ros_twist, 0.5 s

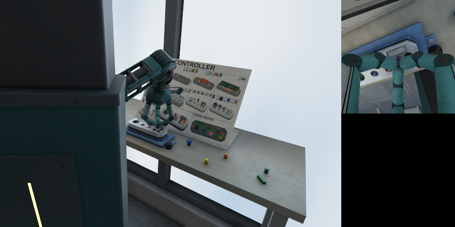R 256 -206 54, 0 0 -100, -100 5 0, 6, tips 0 -11 136, 10 6 137, -11 6 137. Base. Camera -400 -141 376, 91 -15 -38, -14 -99 6

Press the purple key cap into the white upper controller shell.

twist: {linear: {x: 0.000, y: 0.000, z: -0.008}, angular: {x: 0.00, y: 0.00, z: 0.00}}
gripper: {position: 0.000}
thumb: {thumb_x: 0.000, thumb_y: 0.006, thumb_z: -0.003}
index: {index_x: -0.006, index_y: -0.004, index_z: -0.005}
middle: {middle_x: 0.004, middle_y: -0.004, middle_z: -0.003}
cmd_vel: {linear: {x: 0.000, y: 0.000}, angular: {z: 0.000}}
